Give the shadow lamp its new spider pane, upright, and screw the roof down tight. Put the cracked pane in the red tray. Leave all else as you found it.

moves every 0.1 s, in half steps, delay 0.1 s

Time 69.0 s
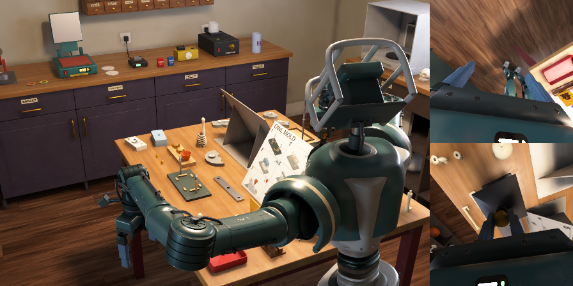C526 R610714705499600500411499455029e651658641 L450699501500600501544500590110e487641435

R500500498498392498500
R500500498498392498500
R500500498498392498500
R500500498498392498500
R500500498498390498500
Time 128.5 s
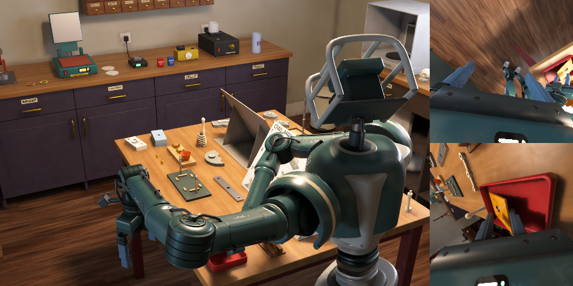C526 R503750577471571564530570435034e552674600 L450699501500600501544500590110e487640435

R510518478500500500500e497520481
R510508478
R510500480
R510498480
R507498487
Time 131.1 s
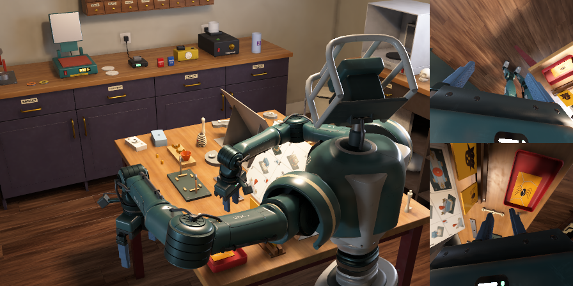C526 R512721591504597523433519428034e568669625 L450699501500600501544500590110e487640435

R506458542476546510500
R505462536478542510500
R503472525482532507500
R503482517489522504500
R500492508494512501500
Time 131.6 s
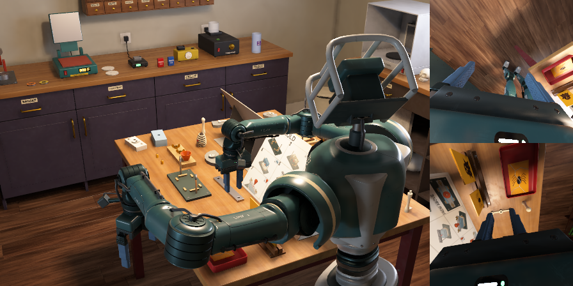C526 R514711600500600501410500457034e580668634 L450699501500600501544500590110e487640435

hold
hold
hold
hold
Re503478505
Re503454507
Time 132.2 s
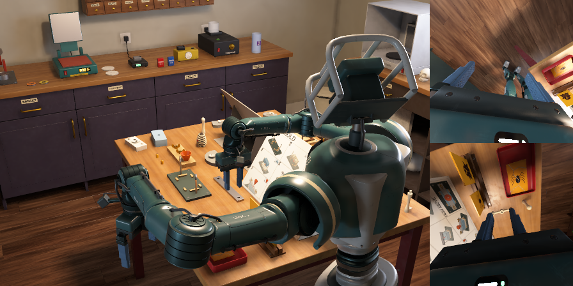C526 R514711600500600500409500459034e581667635 L450699501500600501544500590110e487640435

Re503444505 Le500500500
Re502446502 Le500500500
Re502450500
hold
hold
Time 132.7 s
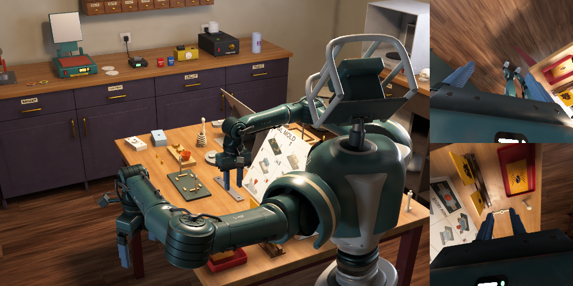C526 R514711600500600500409500459034e581654635 L450699501500600501544500590110e487640435

hold
R511506504500498500494
R527514509
R544524516e539506522
R557532523500498500496e552504526
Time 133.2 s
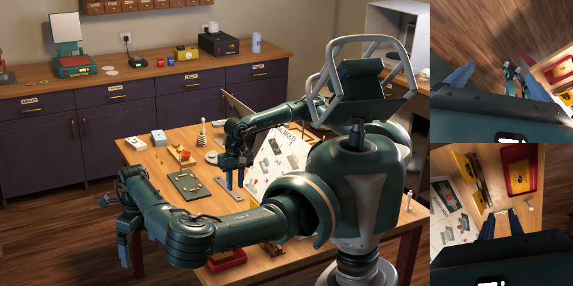C526 R516712601500600500409500458028e583655637 L450699501500600501544500590110e487640435

R566538527e560516528
R568544527500498500500e566520527
R553554520500498500500
R532562512
R513558505
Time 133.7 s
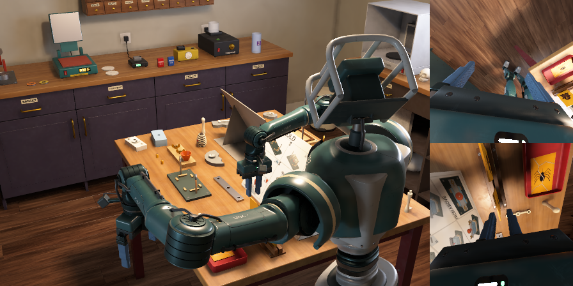C526 R532724608500600500410500457024e599659643 L450699501500600501544500590110e487640435

R504550501
R500536500
R502524500
R500512500
R500504500
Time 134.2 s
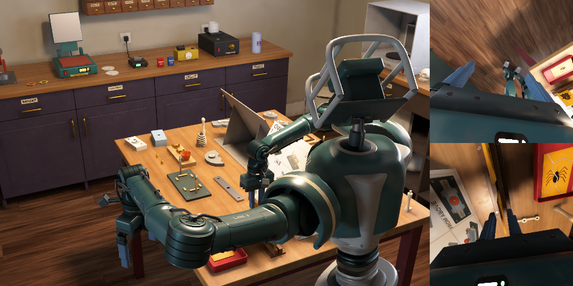C526 R534736609500600500410500457024e600665643 L450699501500600501544500590110e487640435

hold
hold
R500500500500500500494
hold
R500500500500500500494
R500500500500500500494
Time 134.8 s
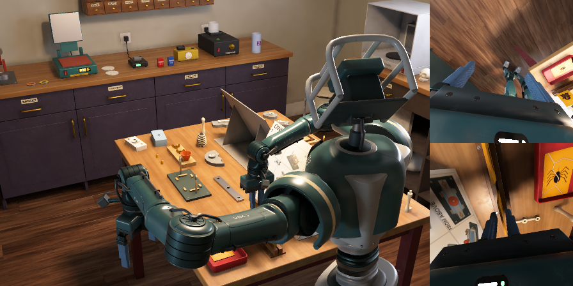C526 R534736609500600500410500457018e600665643 L450699501500600501544500590110e487640435

hold
R500500500500500500496
hold
R500500500500500500497
hold
